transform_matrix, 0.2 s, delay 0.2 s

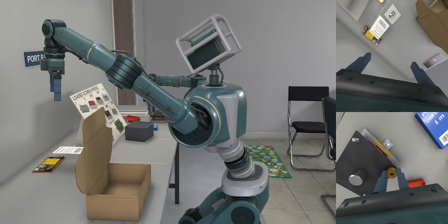R 526 -500 61, 1 0 -100, 29 96 0, 26. L 493 375 331, 12 -2 -99, -72 69 -10, 110. Base. Camera -230 1196 504, 35 -91 -23, -93 -35 -1
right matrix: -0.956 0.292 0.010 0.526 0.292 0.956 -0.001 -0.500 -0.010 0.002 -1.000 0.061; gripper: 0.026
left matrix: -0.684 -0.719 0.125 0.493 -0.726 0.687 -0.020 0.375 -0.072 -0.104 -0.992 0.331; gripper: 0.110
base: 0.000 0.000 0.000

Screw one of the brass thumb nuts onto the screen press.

right matrix: -0.372 0.928 0.011 0.525 0.928 0.372 0.004 -0.501 -0.001 0.012 -1.000 0.060; gripper: 0.018
left matrix: -0.684 -0.719 0.125 0.493 -0.726 0.687 -0.019 0.375 -0.072 -0.104 -0.992 0.331
